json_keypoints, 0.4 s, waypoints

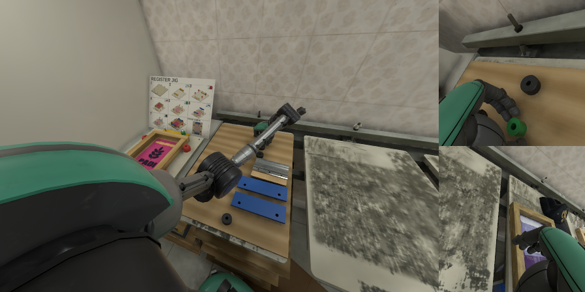R 443 -332 955, 2 -2 -100, 100 -1 2, 96, tips 15 -12 123, 21 106 124, 4 106 125, -13 107 122, -28 104 102. L 650 315 825, 0 -1 -100, -34 -94 1, 30, tips 15 -24 125, 23 -69 126, 6 -70 126, -10 -41 66, -22 -39 59. Base. Head 42 35. Camera 110 87 1292, 53 53 -66, 66 -75 -7
{"right": {"points": [441.4, -329.8, 1075.3, 385.4, -331.3, 954.3, 501.4, -332.6, 956.3], "thumb": [15.0, -12.1, 123.1], "index": [21.1, 105.7, 124.2], "middle": [4.0, 106.3, 125.3], "ring": [-12.5, 106.7, 121.6], "little": [-28.1, 104.4, 102.2]}, "left": {"points": [650.7, 316.4, 945.2, 641.8, 291.6, 825.4, 658.9, 339.1, 825.0], "thumb": [14.9, -24.1, 124.7], "index": [23.5, -69.4, 125.6], "middle": [6.5, -69.6, 125.6], "ring": [-10.1, -40.5, 65.9], "little": [-21.5, -38.7, 59.2]}, "base": [0.0, 0.0, 0.000], "head": [0.732, 0.610]}

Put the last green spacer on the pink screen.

{"right": {"points": [441.5, -329.6, 1075.3, 385.6, -331.1, 954.3, 501.6, -332.3, 956.3], "thumb": [14.9, -12.0, 123.1]}, "left": {"points": [650.8, 315.3, 945.9, 643.8, 296.1, 826.1, 657.0, 332.5, 825.7], "thumb": [14.9, -30.1, 124.7], "index": [23.5, -63.4, 125.6], "middle": [6.5, -63.6, 125.6], "ring": [-10.1, -40.5, 66.0], "little": [-21.2, -38.7, 59.3]}, "base": [-0.1, -0.1, 0.000]}
